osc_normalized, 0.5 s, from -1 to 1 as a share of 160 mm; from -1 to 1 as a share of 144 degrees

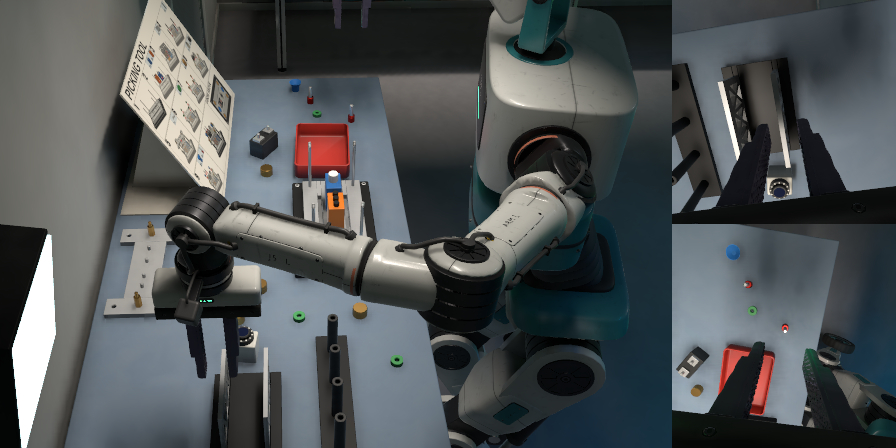R 400 -360 231, 0 0 -100, -98 -20 0, 42. L 476 466 127, 0 0 -100, 98 19 0, 30. Base. Camera 236 1133 981, 9 -75 -65, -99 -14 2

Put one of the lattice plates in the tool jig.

[-0.001, -0.002, -0.001, 0.000, 0.000, 0.000, 0.34, -0.017, 0.002, -0.176, 0.000, 0.000, 0.000, 0.53, 0.000, 0.000, 0.000]
